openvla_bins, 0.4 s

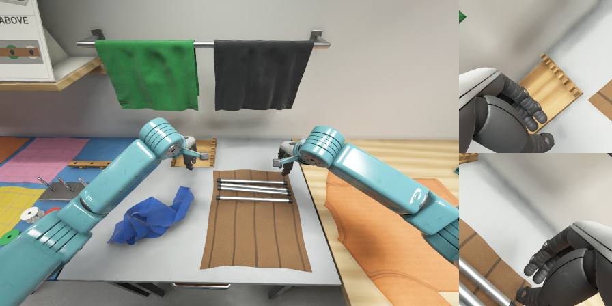R 177 51 584, 0 71 71, 1 -71 71, 16, tips 15 31 124, 21 62 125, 4 62 125. L -127 35 588, 0 71 70, -1 70 -71, 13, tips 15 -33 124, 21 -61 125, 4 -61 125. Base. Head 0 45. Camera 1290, 0 -71 -71

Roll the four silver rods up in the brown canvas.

130 125 136 128 128 128 43 128 128 128 128 128 128 128 128 128 149 126 134 128 128 128 43 128 128 128 128 128 128 128 128 128 128 128 128 128 128
